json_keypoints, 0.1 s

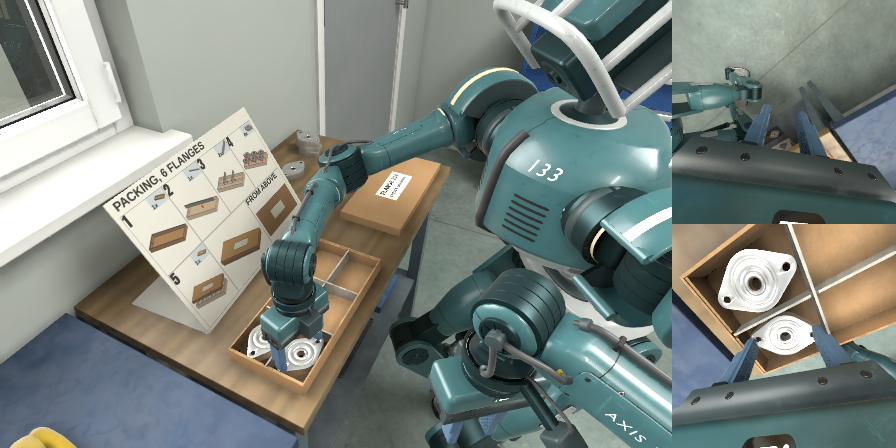R 484 52 38, -1 1 -100, -80 -60 0, 76. L 310 298 180, 0 0 -100, 100 0 0, 36. Base. Camera 515 497 679, -16 -76 -63, -98 21 0
{"right": {"points": [485.0, 50.8, 158.4, 522.6, 81.0, 38.5, 445.4, 23.6, 38.4]}, "left": {"points": [311.0, 298.2, 300.2, 338.6, 297.9, 180.0, 282.3, 298.1, 180.3]}, "base": [0.0, 0.0, 0.000]}

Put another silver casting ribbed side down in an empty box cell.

{"right": {"points": [484.8, 50.6, 155.4, 526.0, 75.7, 35.5, 441.9, 28.9, 35.4]}, "left": {"points": [311.0, 298.4, 300.2, 338.6, 298.1, 180.1, 282.3, 298.2, 180.4]}}
